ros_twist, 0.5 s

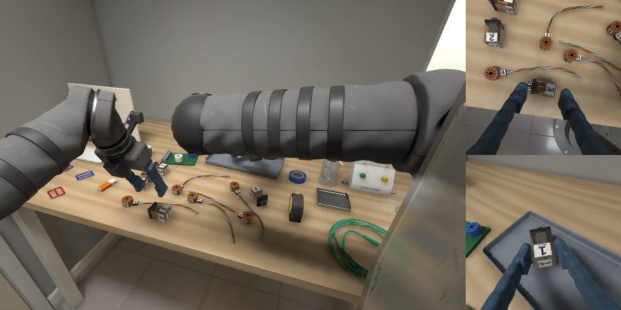R 604 -508 871, 77 -36 -53, -43 -90 0, 34. L 579 -109 938, 16 -37 -91, -92 -40 0, 50. Camera 127 107 1292, 56 -67 -49, -76 -65 2

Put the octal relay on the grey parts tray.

right_twist: {linear: {x: 0.001, y: 0.000, z: -0.025}, angular: {x: 0.00, y: 0.00, z: 0.00}}
right_gripper: {position: 0.024}
left_twist: {linear: {x: 0.000, y: 0.000, z: 0.000}, angular: {x: 0.00, y: 0.00, z: 0.00}}
left_gripper: {position: 0.050}
